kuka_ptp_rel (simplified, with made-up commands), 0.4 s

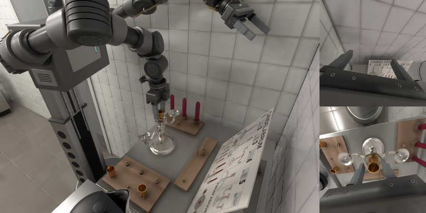R joints 110 9 -122 99 -59 15 -171, 520 -98 1064, 0 0 -100, 19 98 0, 47. L joints 116 -22 132 31 47 3 47, 845 4 1371, 75 -40 -53, -46 -89 2, 110. Torso joints 854. Camera 742 -690 1507, -29 79 -54, 95 31 -5

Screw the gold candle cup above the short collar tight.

R: PTP_REL {A1 -0.03, A2 0.14, A3 -0.04, A4 0.02, A5 0.05, A6 -0.03, A7 -0.12}
R: GRIP(4.4)
L: PTP_REL {A1 0.01, A2 -0.08, A3 0.01, A4 -0.05, A5 -0.04, A6 0.09, A7 0.06}
